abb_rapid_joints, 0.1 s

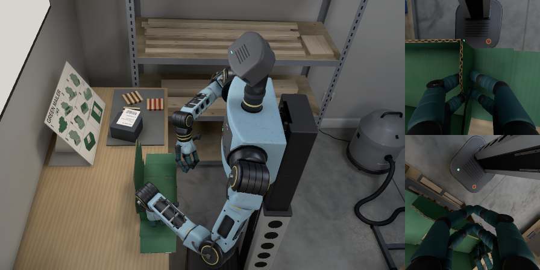R joints -2 54 -39 136 55 -82 -80, 235 -131 88, -14 32 -94, -70 63 32, 0, tips 19 -5 131, 19 8 131, -19 6 131, -19 -7 131. L joints 12 21 -41 102 39 -97 -44, 338 81 19, -18 -18 -97, -6 98 -17, 0, tips 18 1 129, 19 -13 131, -19 -9 131, -19 4 128. Torso joints 787. Base. Camera 270 917 1324, -6 -71 -70, -100 2 6
T_ROB_R: MoveAbsJ [-1.6,54.4,-39.0,136.2,55.1,-81.6,-80.0], vmax, fine, tool0;
T_ROB_R: g_MoveTo 0.0;
T_ROB_R: Set_thumb [18.5,-4.7,131.4];
T_ROB_R: Set_index [18.6,7.6,131.4];
T_ROB_R: Set_middle [-18.6,5.9,130.9];
T_ROB_R: Set_ring [-18.6,-6.6,131.1];
T_ROB_L: MoveAbsJ [11.7,21.1,-40.6,101.9,38.5,-97.1,-43.6], vmax, fine, tool0;
T_ROB_L: g_MoveTo 0.0;
T_ROB_L: Set_thumb [18.4,0.7,129.4];
T_ROB_L: Set_index [18.6,-12.8,130.9];
T_ROB_L: Set_middle [-18.6,-8.8,130.5];
T_ROB_L: Set_ring [-18.6,4.2,128.1];
Set_torso [787.4];
Set_base [0.0,0.0,0.0];

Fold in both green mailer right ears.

T_ROB_R: MoveAbsJ [-8.9,59.5,-32.5,135.1,60.7,-72.7,-74.8], vmax, fine, tool0;
T_ROB_R: Set_thumb [18.5,-0.8,130.1];
T_ROB_R: Set_index [18.6,2.4,128.3];
T_ROB_R: Set_middle [-18.6,1.1,128.8];
T_ROB_R: Set_ring [-18.6,-2.4,128.8];
T_ROB_L: MoveAbsJ [11.9,20.5,-40.8,100.0,38.9,-97.0,-44.0], vmax, fine, tool0;
T_ROB_L: Set_thumb [18.7,-8.8,124.5];
T_ROB_L: Set_index [18.6,8.0,120.9];
T_ROB_L: Set_middle [-18.6,10.8,120.8];
T_ROB_L: Set_ring [-18.6,-11.3,121.1];
